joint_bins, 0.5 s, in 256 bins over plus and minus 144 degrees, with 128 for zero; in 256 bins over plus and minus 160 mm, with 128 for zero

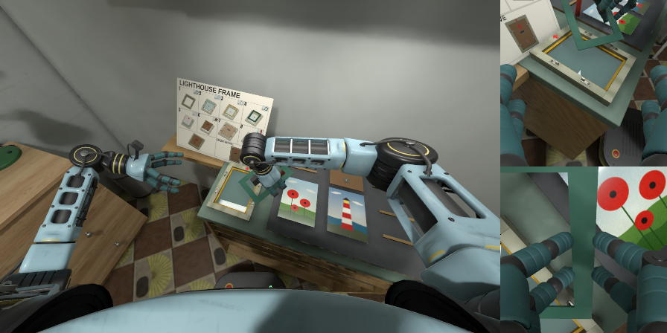R joints 75 20 -94 98 -112 101 44, 427 -86 77, 5 -33 -94, -83 -54 15, 15, tips 19 -16 130, 19 15 130, -19 15 130, -19 -16 130. L joints 5 40 6 97 -76 89 -154, 444 238 152, 12 -89 -43, -97 -20 16, 112, tips 19 66 131, 19 -66 131, -19 -66 131, -19 66 131. Torso joints 761. Base. Camera 127 1 603, 60 -1 -80, -1 -100 0

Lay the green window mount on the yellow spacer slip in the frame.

128 128 128 129 129 124 118 1 128 128 128 128 128 128 128 128 128 128 128 128 128 128 128 128 128 128 128 255 128 128 128 128 128 128 128 128 128 128 128 128 128 128 128 128
